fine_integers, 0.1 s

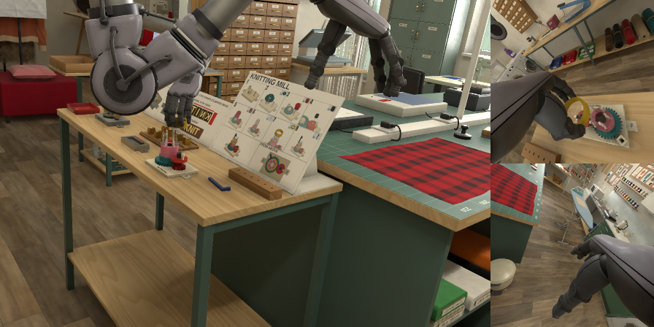R 429 -279 388, 1 0 -100, 100 0 1, 96, tips 15 -12 123, 26 105 124, 5 106 125, -16 106 122, -40 102 103. L 181 351 151, 1 1 -100, 45 89 2, 53, tips 15 -13 124, 24 -80 125, 5 -81 125, -13 -75 122, -34 -75 109. Base. Camera 168 -952 496, 16 93 -33, 99 -13 9
42891,-27860,38840,22232,22130,147,9600,1501,-1207,12306,2592,10546,12443,500,10635,12531,-1610,10621,12173,-3973,10203,10318,18134,35138,15081,7318,30488,235,5268,1485,-1313,12448,2351,-8032,12547,500,-8132,12518,-1326,-7479,12185,-3401,-7537,10939,0,0,0

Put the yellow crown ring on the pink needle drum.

42912,-27930,38862,22218,22106,123,9600,1499,-1201,12307,2591,10539,12445,500,10631,12533,-1610,10615,12175,-3972,10200,10320,16350,37122,14761,8005,30370,162,3822,1568,-2379,12336,2257,-7346,12472,500,-7655,12435,-1357,-7528,12183,-3422,-7579,10940,-5,-7,-1
